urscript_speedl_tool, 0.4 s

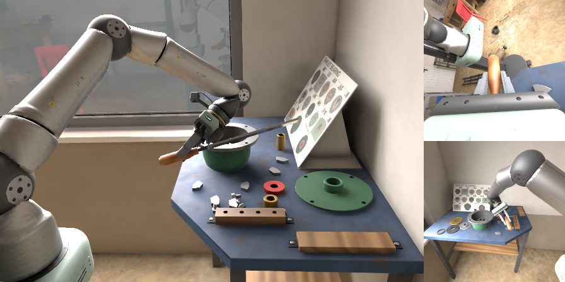R -98 415 838, -69 56 -47, 0 64 77, 27. Camera 553, -2 41 91, 100 5 0

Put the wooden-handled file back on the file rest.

speedl(in_tool([-0.226, -0.108, 0.016, 0.21, 0.06, -0.11]), a=5)
rq_move(254)
